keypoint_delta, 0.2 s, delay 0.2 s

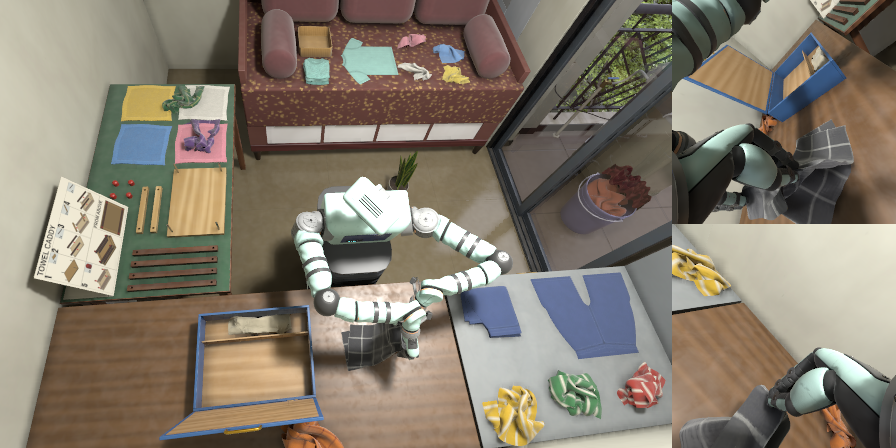R 395 1388 198, 0 100 -2, 13 -2 -99, 0, tips 14 31 105, 18 38 104, 6 39 106. L 363 1388 314, 1 99 -10, 82 5 57, 0, tips 12 -33 105, 20 -42 105, 4 -44 106. Base. Camera 1580, 8 89 45, 100 -9 0

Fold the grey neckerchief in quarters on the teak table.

R468452491501501499500500499t500519493i498490496m498493496 L473452493500499496499499497t503481492i497509496m500506497 B500500500
